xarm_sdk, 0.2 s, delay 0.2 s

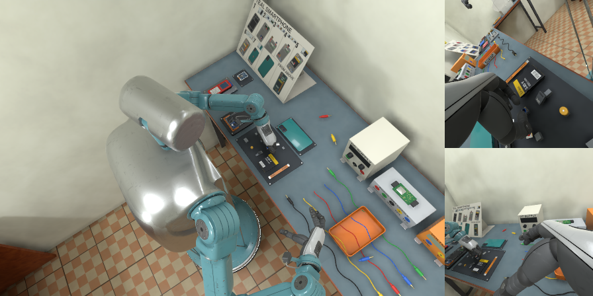R 268 -325 226, 0 82 -57, 100 0 0, 96, tips 15 -12 123, 21 106 124, 4 106 125. L 399 34 18, 0 0 -100, 2 100 0, 7, tips 18 -31 106, 18 -63 108, 6 -44 74. Base. Camera 98 -472 1224, 10 46 -88, 84 -52 -17
right.set_servo_cartesian([267.6, -325.0, 226.2, -179.7, -55.0, 89.8])
right.set_gripper_position(850)
right.move_thumb(15.0, -12.0, 123.1)
right.move_index(21.2, 105.6, 124.2)
right.move_middle(4.0, 106.3, 125.3)
left.set_servo_cartesian([399.0, 33.9, 17.8, 179.8, 0.3, 179.1])
left.set_gripper_position(65)
left.move_thumb(17.8, -31.0, 106.4)
left.move_index(17.7, -63.0, 108.0)
left.move_middle(6.5, -43.5, 73.9)
base.move(0.0, 0.0, 0.0)

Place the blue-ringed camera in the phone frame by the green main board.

right.set_servo_cartesian([267.7, -325.0, 226.2, -179.7, -55.0, 89.8])
left.set_servo_cartesian([398.7, 33.9, 7.4, 180.1, -0.1, 179.1])
left.set_gripper_position(66)
left.move_thumb(17.7, -30.5, 106.5)
left.move_index(17.3, -63.4, 107.9)
left.move_middle(6.5, -43.6, 74.2)
base.move(0.0, -0.1, 0.0)
